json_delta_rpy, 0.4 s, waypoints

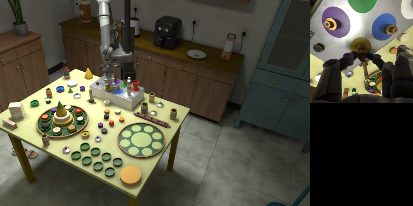R 154 396 1017, 1 7 -100, -5 100 7, 22, tips 0 -22 176, 30 108 170, 0 23 179, -30 95 176. Base. Camera 342 2164 2133, -27 -75 -60, -96 28 8

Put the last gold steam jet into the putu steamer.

{"arm": {"position": {"x": 0.0, "y": 0.5, "z": -11.7}, "rotation": {"roll": 0.1, "pitch": 0.0, "yaw": 0.0}, "grip": 0.05, "thumb": {"thumb_x": 0.0, "thumb_y": 8.1, "thumb_z": -2.8}, "index": {"index_x": 0.0, "index_y": 0.2, "index_z": 0.2}, "middle": {"middle_x": 0.0, "middle_y": -14.0, "middle_z": -5.0}, "ring": {"ring_x": 0.0, "ring_y": -0.5, "ring_z": 0.0}}}
